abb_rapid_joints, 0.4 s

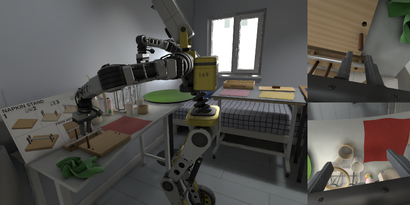R joints 116 43 -91 111 -66 98 -110, 374 -150 1107, 0 0 -100, 0 100 0, 110. L joints 90 66 -108 95 83 -59 21, 486 363 865, 24 -4 -97, 18 98 1, 26. Torso joints 409. Base. Camera -188 1001 1240, 39 -88 -28, -92 -38 -7
T_ROB_R: MoveAbsJ [116.4,42.8,-91.5,110.8,-65.9,98.3,-110.5], vmax, fine, tool0;
T_ROB_R: g_MoveTo 110.0;
T_ROB_L: MoveAbsJ [90.2,66.2,-108.2,95.0,83.0,-59.1,20.8], vmax, fine, tool0;
T_ROB_L: g_MoveTo 25.9;
Set_torso [409.1];
Set_base [0.0,0.0,0.0];

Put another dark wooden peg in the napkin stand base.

T_ROB_R: MoveAbsJ [116.4,42.8,-91.5,110.8,-65.9,98.3,-110.4], vmax, fine, tool0;
T_ROB_L: MoveAbsJ [90.6,49.8,-106.1,75.4,90.7,-61.9,15.8], vmax, fine, tool0;
T_ROB_L: g_MoveTo 29.9;
Set_base [0.0,0.1,0.0];
